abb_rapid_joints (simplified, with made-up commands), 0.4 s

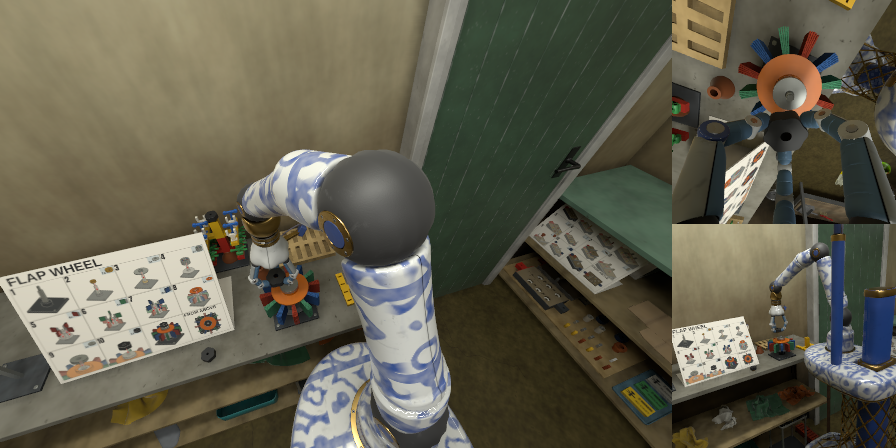R joints -26 13 -2 115 2 51 -150, 414 166 177, 0 3 -100, -99 13 0, 39, tips 0 -26 145, 25 14 145, -24 15 145. Torso joints 581. Base. Camera 16 127 747, 67 -21 -71, -30 -96 0
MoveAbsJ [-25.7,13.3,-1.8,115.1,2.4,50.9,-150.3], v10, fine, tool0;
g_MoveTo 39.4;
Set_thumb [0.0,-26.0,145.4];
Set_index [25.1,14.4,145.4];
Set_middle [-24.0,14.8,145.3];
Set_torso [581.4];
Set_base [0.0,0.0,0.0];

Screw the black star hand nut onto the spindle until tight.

MoveAbsJ [-24.6,12.8,-0.6,118.7,0.6,48.0,-158.0], v50, fine, tool0;
g_MoveTo 24.9;
Set_thumb [0.0,1.0,131.5];
Set_index [-8.8,-5.0,123.3];
Set_middle [9.0,-6.0,123.3];
Set_base [-0.1,-0.1,0.0];
